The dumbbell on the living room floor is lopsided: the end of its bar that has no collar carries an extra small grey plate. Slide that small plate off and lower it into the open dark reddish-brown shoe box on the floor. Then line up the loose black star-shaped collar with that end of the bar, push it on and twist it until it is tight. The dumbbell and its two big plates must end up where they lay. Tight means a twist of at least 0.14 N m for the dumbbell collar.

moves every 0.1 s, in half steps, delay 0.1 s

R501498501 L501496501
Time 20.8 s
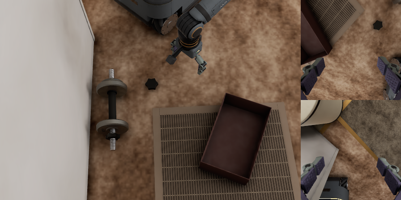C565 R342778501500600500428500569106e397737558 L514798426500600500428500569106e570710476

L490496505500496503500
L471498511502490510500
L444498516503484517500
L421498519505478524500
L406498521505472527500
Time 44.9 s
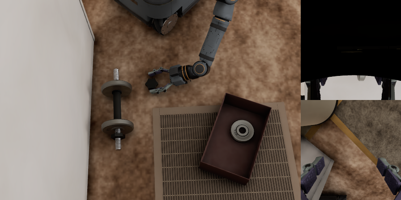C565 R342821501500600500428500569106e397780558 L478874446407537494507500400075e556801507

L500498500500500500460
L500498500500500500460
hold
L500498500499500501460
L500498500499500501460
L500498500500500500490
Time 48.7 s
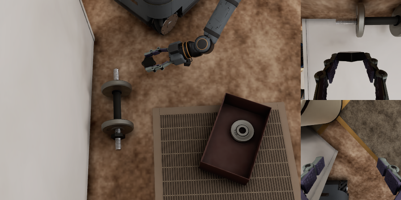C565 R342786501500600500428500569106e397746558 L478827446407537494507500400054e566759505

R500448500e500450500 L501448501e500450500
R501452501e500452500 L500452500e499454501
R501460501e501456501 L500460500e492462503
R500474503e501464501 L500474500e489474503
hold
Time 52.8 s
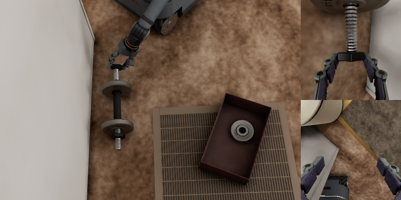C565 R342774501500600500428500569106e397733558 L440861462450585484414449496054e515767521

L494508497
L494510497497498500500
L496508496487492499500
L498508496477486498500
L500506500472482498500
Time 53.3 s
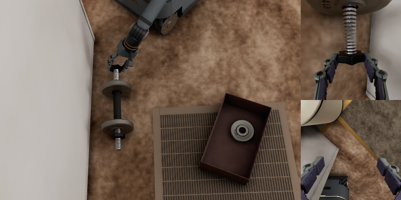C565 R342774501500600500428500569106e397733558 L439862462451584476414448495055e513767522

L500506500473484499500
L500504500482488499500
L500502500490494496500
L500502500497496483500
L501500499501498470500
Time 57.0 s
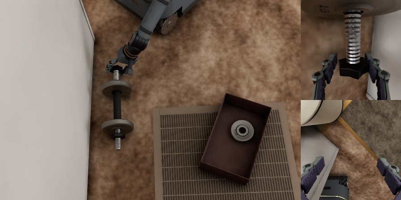C565 R342775501500600500428500569106e397733558 L436867458447584488416446495060e506764510

L520446497
L538462500
L531492499
L506532500
L480550495
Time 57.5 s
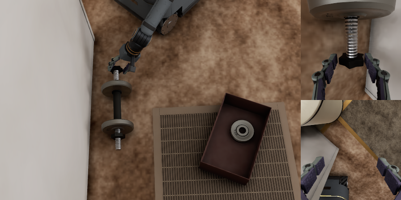C565 R342774501500600500428500569106e397733558 L441862458446584488416446496061e513766514

L469536495
L473508499
L493466499
L520446497
L538462497
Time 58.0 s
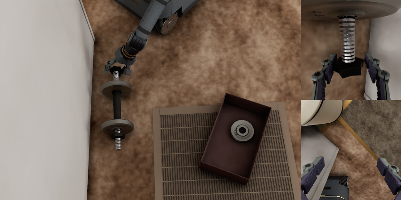C565 R342774501500600500428500569106e397733558 L438863457447584488416446495061e510765513

L531492499
L507532498
L481550496
L469536495
L472508498
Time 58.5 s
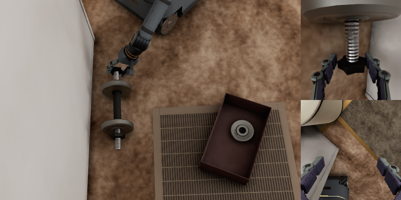C565 R342774501500600500428500569106e397733558 L438867456446583488416446496061e506764508

L494468500
L518446498
L538462500
L530490498
L506530497
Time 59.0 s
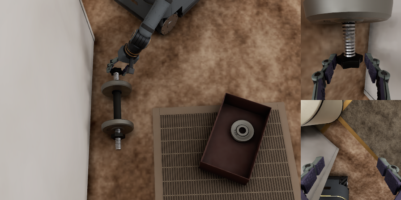C565 R342774501500600500428500569106e397733558 L441861456447584488416446495060e514766513

L480550495
L469536495
L474506498
L496468499
L518448498
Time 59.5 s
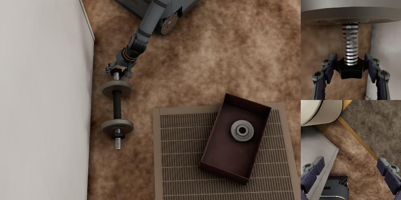C565 R342774501500600500428500569106e397733558 L436865455447584488416446495061e506763508

L531460499
L523480499
hold
hold
hold
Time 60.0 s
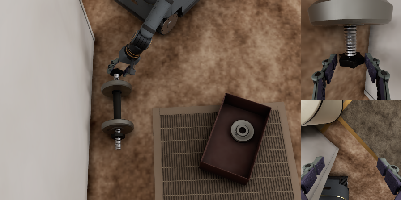C565 R342774501500600500428500569106e397733558 L441861454447584488416446495060e513765512

L501498501
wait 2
L500498500496496499500
L500498500490494499500
L506502500489494500500
L508508497489494500500
L494530495
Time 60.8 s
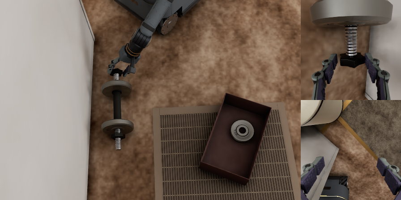C565 R342774501500600500428500569106e397733558 L441861455448583483416446495060e514766515

L477548495
L467536494
L472508498
L496468499
L520446497
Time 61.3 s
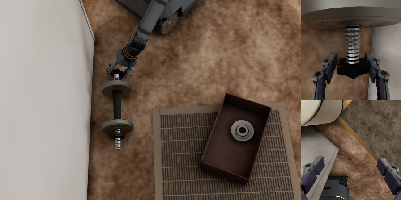C565 R342774501500600500428500569106e397733558 L436866453448583479416446495060e506764511

L538460500
L531490499
L506530497
L481552493
L467536494
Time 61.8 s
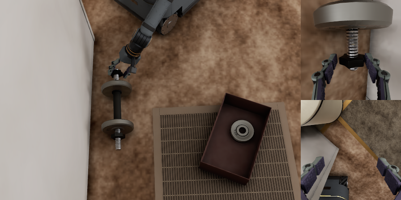C565 R342774501500600500428500569106e397733558 L441862453448583479416446495061e512766514

L472506498
L494468500
L521446498
L537462499
L532490498
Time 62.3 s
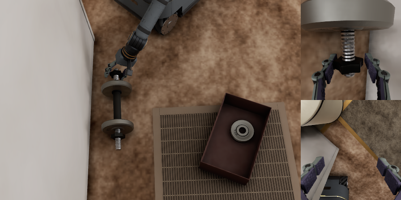C565 R342774501500600500428500569106e397733558 L439861452448583480416446495061e512766514

L506532497
L481552496
L469536495
L473506499
L496468499
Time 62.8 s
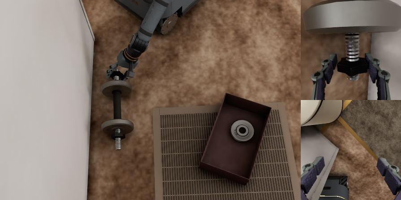C565 R342774501500600500428500569106e397733558 L438867451448583479416446496060e505763507

L520446497
L537462499
L530490498
L506532497
L483550495
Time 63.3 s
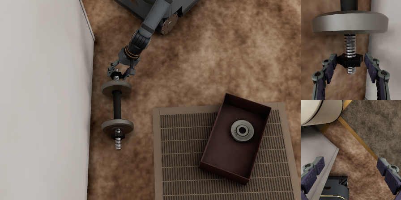C565 R342774501500600500428500569106e397733558 L441861451448583480416446495061e511765511

L469536495
L473506499
L494468500
L520448499
L537462499
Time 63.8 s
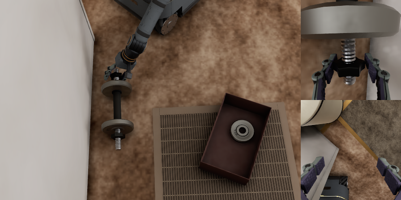C565 R342774501500600500428500569106e397733558 L436865450448583479416446495061e505763507

L530490498
L507528496
L483550495
L469538495
L472510498
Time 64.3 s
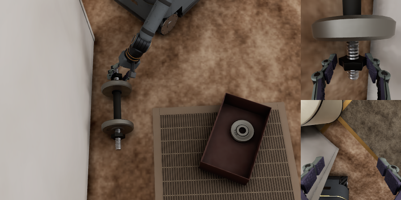C565 R342774501500600500428500569106e397733558 L438866448447582479416445496061e504762505

L493470499
L518446498
L538460500
L534486499
L510524498
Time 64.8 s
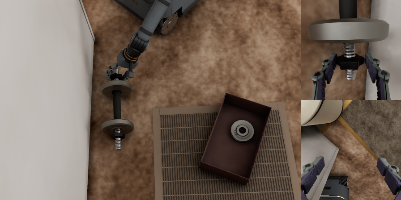C565 R342774501500600500428500569106e397733558 L441861448448583479416446495060e512765511

L484548496
L472542495
L470516497500500497500
L487482499
L508450497
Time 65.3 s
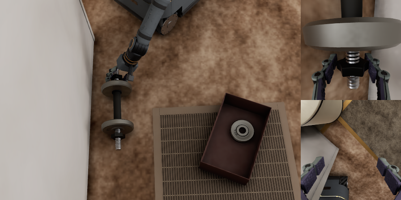C565 R342774501500600500428500569106e397733558 L437867447448583479416446496060e502761504

L530452501
L527468501
L516490501
L507500501
hold
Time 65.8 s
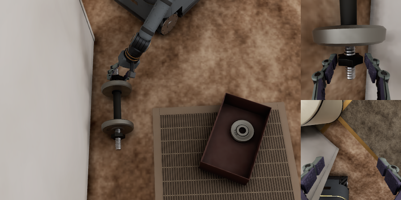C565 R342774501500600500428500569106e397733558 L441860447448583479416446496060e511765510

hold
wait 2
L500498500497498497500
L501498499494494495500
L504502498493494493500
L507508496493494493500
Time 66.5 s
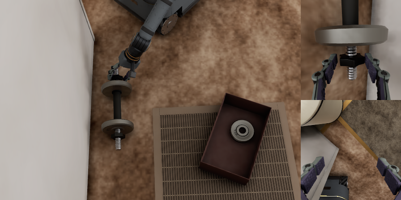C565 R342774501500600500428500569106e397733558 L441861447450584477415448495060e511765511

L496528496494496495500
L483548495
L472538495
L472512498
L489474498
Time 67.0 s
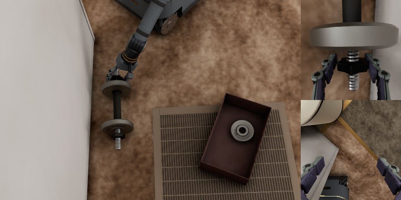C565 R342774501500600500428500569106e397733558 L438867446453584473413450495060e501761505

L514446497
L535456498
L534480499
L513520498
L490548496
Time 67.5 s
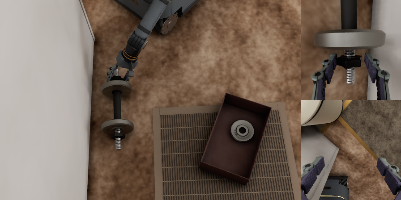C565 R342774501500600500428500569106e397733558 L442861445453584473413450495060e510765510

L474544495
L472520498
L482486499
R501496501 L501454499
L526448502
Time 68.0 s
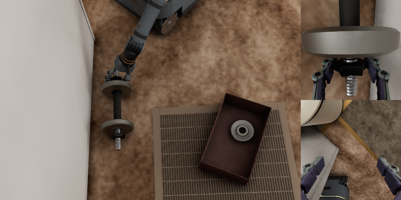C565 R342774501500600500428500569106e397733558 L437866444453584473413450495061e503762506

L528462502
L518486501499502504500
L507504501502502513500
L502506504503504523500
L499506504505506532500
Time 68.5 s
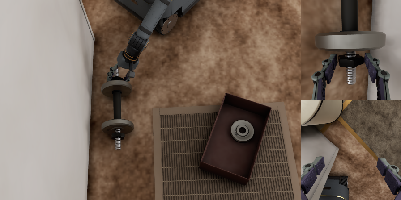C565 R342774501500600500428500569106e397733558 L441861445450583474415447495060e511764509

L499504504505508535500
L500504500505506532500
L499498499504504525500
hold
L501496499
